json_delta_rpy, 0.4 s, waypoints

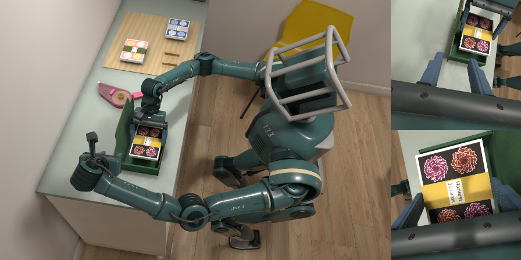R 524 20 90, 3 50 -87, 100 -6 0, 106. L 607 176 230, -4 -68 -73, -100 3 2, 42. Camera 382 624 1103, -3 -55 -83, -99 -8 9

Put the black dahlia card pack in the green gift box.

{"right": {"position": {"x": 1.1, "y": 0.8, "z": -4.0}, "rotation": {"roll": 0.1, "pitch": -0.1, "yaw": 0.0}, "grip": 0.88}, "left": {"position": {"x": 6.3, "y": -3.3, "z": 4.1}, "rotation": {"roll": 0.7, "pitch": -1.6, "yaw": -0.5}}}
